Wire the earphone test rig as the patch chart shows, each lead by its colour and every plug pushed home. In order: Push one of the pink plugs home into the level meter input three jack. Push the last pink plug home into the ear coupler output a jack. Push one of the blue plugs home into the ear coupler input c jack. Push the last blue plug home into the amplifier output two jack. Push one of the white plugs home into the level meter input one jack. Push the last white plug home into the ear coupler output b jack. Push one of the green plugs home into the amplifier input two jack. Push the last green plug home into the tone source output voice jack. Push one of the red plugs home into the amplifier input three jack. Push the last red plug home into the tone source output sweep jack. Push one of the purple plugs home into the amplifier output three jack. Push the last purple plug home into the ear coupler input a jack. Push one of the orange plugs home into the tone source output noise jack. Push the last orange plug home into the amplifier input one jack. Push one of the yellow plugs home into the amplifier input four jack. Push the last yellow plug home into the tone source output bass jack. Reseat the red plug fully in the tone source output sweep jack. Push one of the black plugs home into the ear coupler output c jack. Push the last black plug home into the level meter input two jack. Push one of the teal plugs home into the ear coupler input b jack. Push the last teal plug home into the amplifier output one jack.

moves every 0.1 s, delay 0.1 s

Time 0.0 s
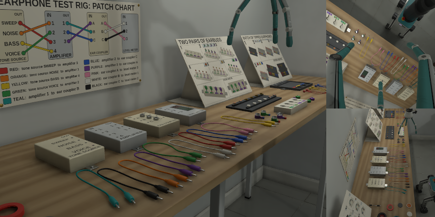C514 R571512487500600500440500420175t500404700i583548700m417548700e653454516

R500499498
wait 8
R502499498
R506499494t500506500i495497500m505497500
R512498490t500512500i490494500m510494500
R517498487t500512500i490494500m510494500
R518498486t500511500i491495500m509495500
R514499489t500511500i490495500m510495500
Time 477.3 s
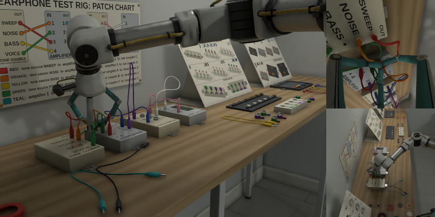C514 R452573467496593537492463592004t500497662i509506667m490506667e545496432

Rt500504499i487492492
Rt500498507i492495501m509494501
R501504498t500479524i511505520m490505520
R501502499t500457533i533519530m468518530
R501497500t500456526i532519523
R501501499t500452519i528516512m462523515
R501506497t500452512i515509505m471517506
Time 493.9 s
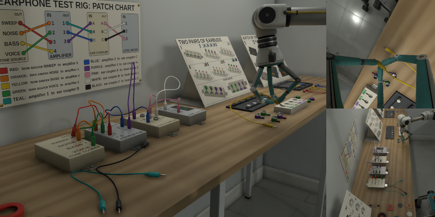C514 R590561505515598486428521566010t500485665i509505666m492504666e661492471

R509430488501509500500
R508443489501507500500
R506458491501505500500e503492499
R504471493500503500500
R503476495500503500500
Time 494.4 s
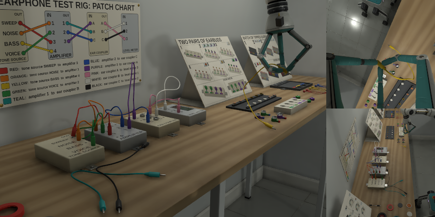C514 R593540502513598487434519573010t500485665i509505666m492504666e663490470

R503478495
R502479496500503500500
R502478496e501486497
R502476494500503500500
R502472493501504500500e503477494
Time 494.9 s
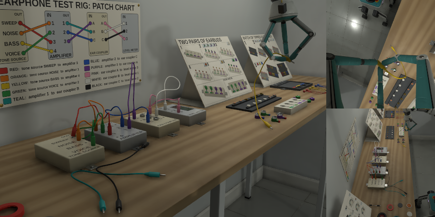C514 R594531500513598486437519575010t500485665i509505666m492504666e663484469

R502470492501504500500e505471492
R503468492501505501500e504470492
R500463488501506501500e504469491
R496464486501506501500e501473493
R495473488e499481496
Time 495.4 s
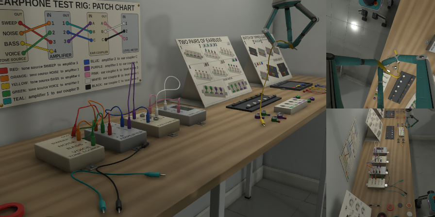C514 R595519498511598486442518579010t500485665i509505666m492504666e664473466

hold
R498494496500501500500
hold
R500498498
hold
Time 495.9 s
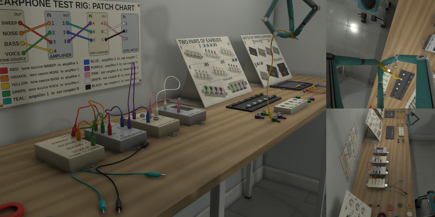C514 R593514496511599487444517581010t500485665i509505666m492504666e664470466

hold
hold
R499502498
R498506498501501501500
R496514496503501501500e503519503
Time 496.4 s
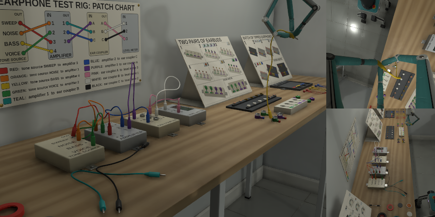C514 R593515496511599487444517581010t500485665i509505666m492504666e664470466

R494521495505502502500e506528503
R491529493508504503500e507534503
R488533492510505504500e510536501
R483535490511506506500e510533499
R478534488512506506500e507526500
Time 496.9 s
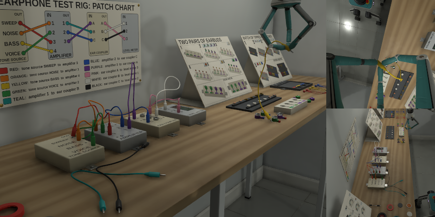C514 R590525495507600495447508584010t500485665i509505666m492504666e666479467

R469531486512506506500e502515502
R461527483512506506500
R452522480512506506500
R446518478512506506500
R442516477512506506500
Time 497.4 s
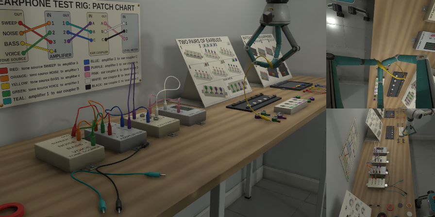C514 R576537490500599511454491588010t500485665i509505666m492504666e665483468

R440515476512506506500
R439515476512506507500
R439515476512505507500e450471513
R439515476512505507500
R439515476511505506500
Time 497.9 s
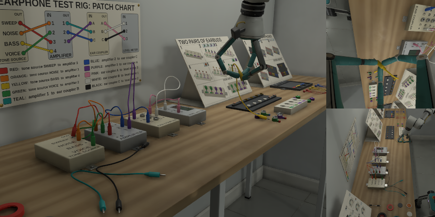C514 R549543482494596529464471589010t500485665i509505666m492504666e644469474

R439515476511505506500
R439514476510505506500
R438513475509504505500e425485501
R438512475508503505500e425488497
R438511475506503504500e425492493
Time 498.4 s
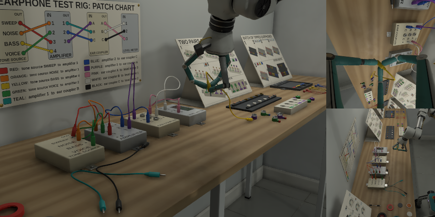C514 R527548475491591541471458586010t500485665i509505666m492504666e620462477

R439511475506503504500e426496489
R439511475505502504500e429500486
R439511475505502503500
R438510475505502503500
R438510475505502503500
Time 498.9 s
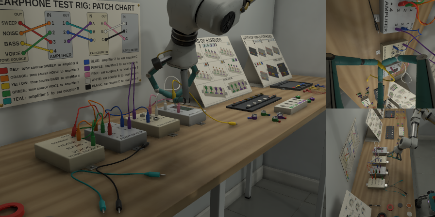C514 R503553467490587548477451584010t500485665i509505666m492504666e590459472

R438510475506502503500e435510473
R439511476506502503500e438512471
R442512478505502503500e443513469
R447515481505502503500
R457517486
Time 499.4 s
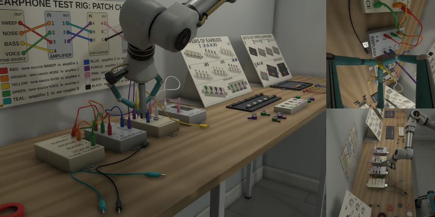C514 R479558458489583555481444581010t500485665i509505666m492504666e564463461

R467520492503501502500
R479520497
R489519500
R495515501
R499510500
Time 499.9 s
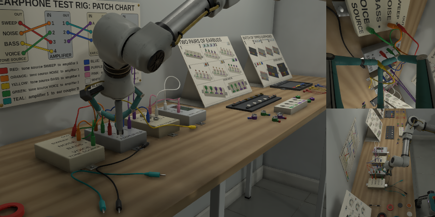C514 R468565456489581557483442579010t500485665i509505666m492504666e552470454

R500506499
hold
hold
hold
hold
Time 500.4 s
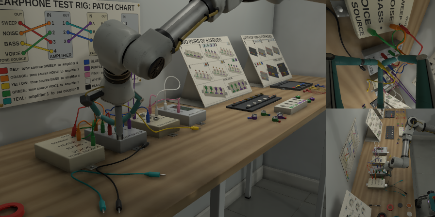C514 R468568457488581557483442579010t500485665i509505666m492504666e551472454

hold
hold
hold
R500500500501500502500
R500502501501500503500
R500504502501500503500
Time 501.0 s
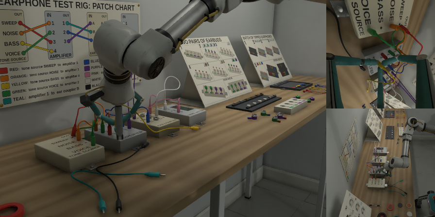C514 R468568457488581557483441579010t500485665i509505666m492504666e551472454

R500506501501500503500
R500506499
R501506497e498503499
R502505495
R502505494
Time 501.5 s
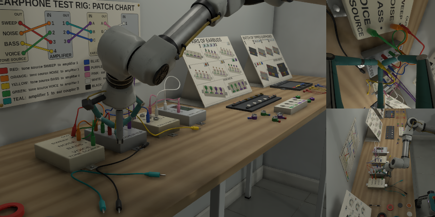C514 R467570457485580558486440579010t500485665i509505666m492504666e552473455

R501507494
R500508495
R500508496
R500508497
hold
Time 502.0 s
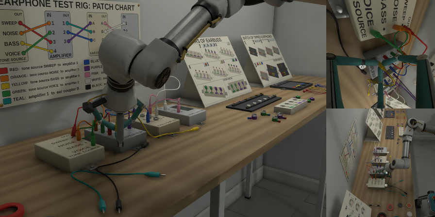C514 R468572456485580558486440579008t500487664i509505665m492504664e551474455

hold
hold
R500499499
hold
Ri489493495m510493496
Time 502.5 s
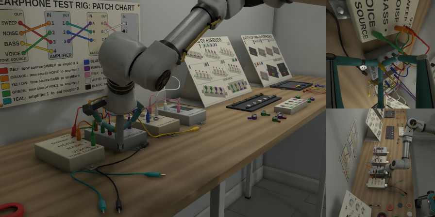C514 R468573456485580558486440579007t500487664i508505665m493505664e551474455

hold
hold
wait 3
Ri489495495m510495496
Rt500503498i494497497m505498498
R501502499t500499500i500499500m501500500
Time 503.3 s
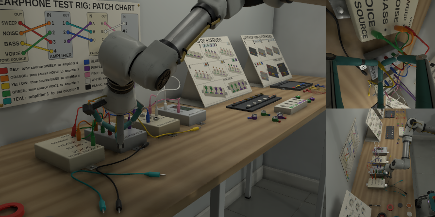C514 R468572456485580558486440579008t500486664i508504665m493504665e551474455

Ri501500500m499500500
R501503499t500498500i501501500m499500500
Rt500497501i501501500m498500500
Rt500496501i502501500m498501500
hold
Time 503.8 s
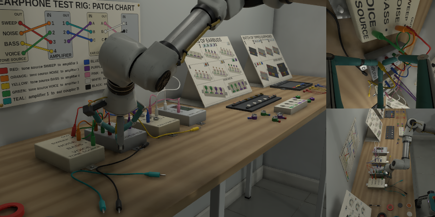C514 R468573456485580558486440579012t500485664i510506666m490505666e551475455

Rt500495501
hold
Rt500495502
R500499498t500495503
Rt500494503
R500498498
R500498498
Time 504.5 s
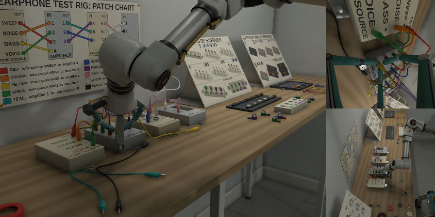C514 R468573456485580558486440579016t500482664i512506666m489506666e551475455

R501497497498500499500t500495503
R501495497495500498500
R501493496490500496500
R501491496485500495500t500498501
R500490495483500494500t500502500i503502500m497502500
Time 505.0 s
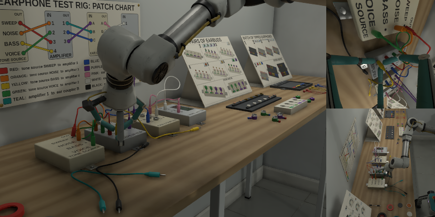C514 R468572456487584553484446582019t500477666i512506666m489506666e552474456

R500491495484500495500t500504500i504503501m495503501
R500493496488500496500
R500496497t500502501i502502501m497502501
hold
Rm499501501
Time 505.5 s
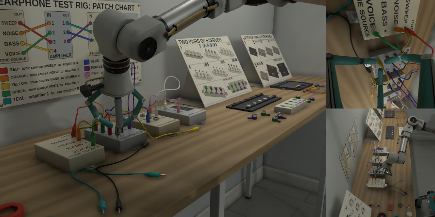C514 R468570453492592537481462591024t500481667i516509667m484509667e555474459

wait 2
Rt500503500i498498500m503499500
Rt500505500i496498500m504498500
Rt500505500i496498500m504498500
Rt500505500i496498500m504497500
Rt500505500i496498500m504497500
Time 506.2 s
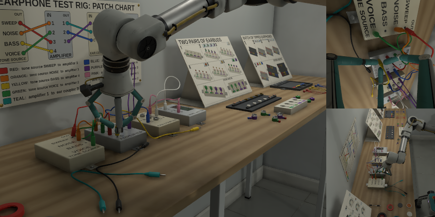C514 R468570453492593537481462591013t500488667i512507667m488507667e556474459

Rt500504500i496498500m504497500
Rt500502499i498499499m502499499
Rt500506496i493496495m508496495
Rt500510493i488493491m513493491
Rt500508494i489493493m512494492
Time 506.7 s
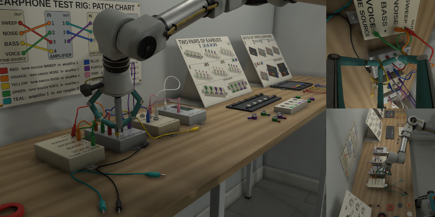C514 R468570453492593537481462591006t500492666i509505666m491505666e556474459

Rt500507495
Ri488493493m512493492
Rt500508495m513493492
Ri487493492
hold
R500500498
R500501498
R500504498
R500507498e498503499
R501511498
R501513498
R501514498i486492492m515492491
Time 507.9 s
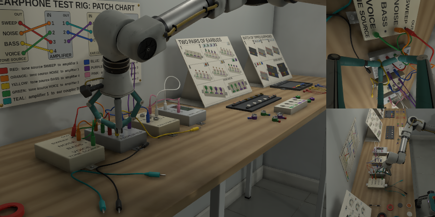C514 R468571453492592537482462591005t500494664i509506665m491505665e555474459

R501514498t500510494i485490492m516490491
Rt500511493i483489491m517490490
Rt500512493i483488490m518489489
Ri482488490
hold
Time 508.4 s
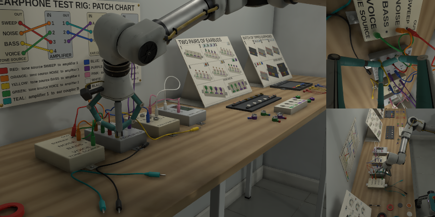C514 R468572453491592537482462591005t500494663i509507664m491506665e555475459

hold
R501507498t500511495i483488492m518489491
R501506498t500498510i494494508m507495507
R501503498t500471529i519509528m482510527
R501503499t500455532i538520533m462521532
R500498500t500462520i539522523m463521522
R501499500t500456516i523514508
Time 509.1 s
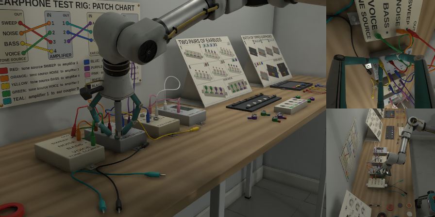C514 R468570453491592537482462591039t500485684i527515692m473516692e555474458

R502501498499500498500t500455510i506504501
R502498497498500498500t500453507
R502498496492499497500t500450504i499500500
R502498498486499496500t500452502
R501498500480500495500t500461500e509507509
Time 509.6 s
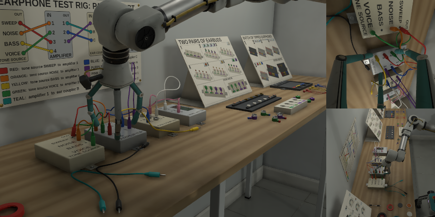C514 R468565454492594534481465592087t500462698i549528700m452528699e556472459

R499487504478500496500t500508500
R500485503478500496500t500519501
R500488502480500496500t500517501
R500493501486500497500
hold
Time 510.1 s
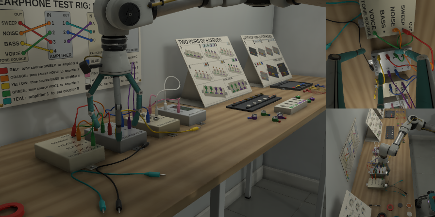C514 R468564453499600505479495598099t500443699i548528700m452528699e559476462

hold
R500498499499500500500
hold
hold
hold
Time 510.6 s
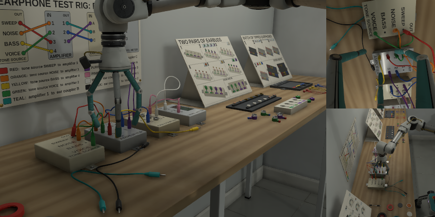C514 R468563453500600500479500598099t500444699i548528700m452528699e560476463

R500497499
R500495499
R500493499
R501492498
R501492498
